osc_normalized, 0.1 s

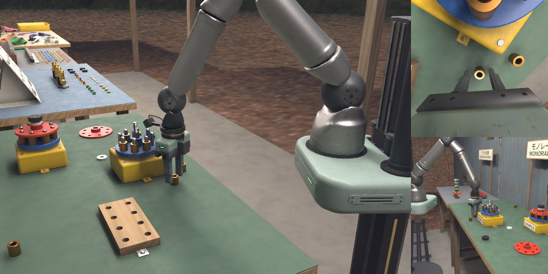R 497 -7 28, 0 0 -100, -50 -87 0, 44. Base. Camera 434 1013 527, -3 -94 -35, -100 3 0

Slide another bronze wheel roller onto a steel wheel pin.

[0.000, 0.000, -0.013, 0.000, 0.000, 0.000, 0.20, 0.000, 0.000, 0.000]
